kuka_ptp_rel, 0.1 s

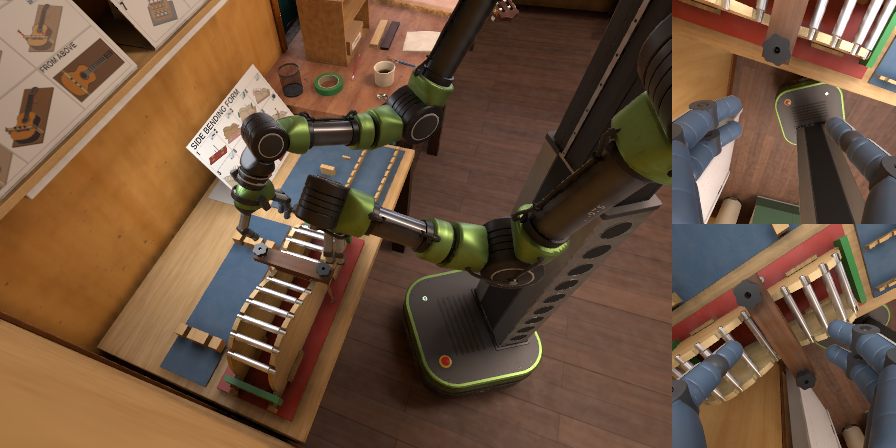R joints -15 22 90 12 -77 162, 622 -56 1119, -4 -3 -100, -83 -56 5, 70, tips 0 -44 146, 12 43 146, -12 43 147. L joints -18 11 107 41 -113 106, 470 34 1118, 2 5 -100, -34 -94 -5, 70, tips 0 44 145, 12 -43 146, -12 -43 146. Torso joints 841. Base. Camera 483 480 1846, -1 -56 -83, -98 17 -10

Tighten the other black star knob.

END
